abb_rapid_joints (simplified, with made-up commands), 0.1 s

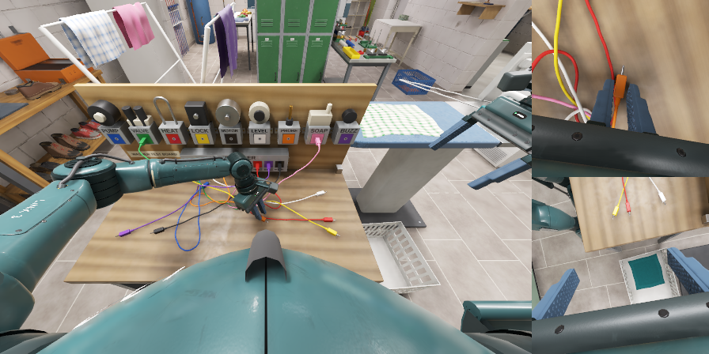R joints 95 85 -82 97 118 -98 -73, 380 -403 315, -3 43 -90, 100 1 -2, 110. L joints 68 23 -95 86 87 -66 -64, 415 18 36, -17 -27 -95, -82 57 -1, 19. Torso joints 453. Base. Head 0 49. Camera 107 0 578, 66 0 -75, 0 -100 0
T_ROB_R: MoveAbsJ [95.3,85.1,-82.1,97.2,117.8,-97.8,-73.1], v10, fine, tool0;
T_ROB_R: g_MoveTo 110.0;
T_ROB_L: MoveAbsJ [67.9,23.1,-95.2,86.5,86.9,-65.8,-63.9], v10, fine, tool0;
T_ROB_L: g_MoveTo 19.0;
Set_torso [452.5];
Set_base [0.0,0.0,0.0];
Set_head [0.0,48.8];

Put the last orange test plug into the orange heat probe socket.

T_ROB_L: MoveAbsJ [67.4,22.9,-95.3,85.8,86.7,-65.4,-64.3], v30, fine, tool0;
Set_base [-0.1,0.0,0.0];
